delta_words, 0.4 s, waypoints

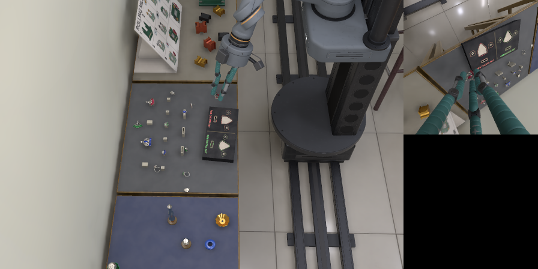R 20 1276 986, -30 91 -28, 29 -19 -94, 23. Base. Camera 1345, -2 84 54, 100 3 0

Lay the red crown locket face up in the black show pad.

R right 11 near 27 tipnear 14 cw 40 tipright 12 close 6
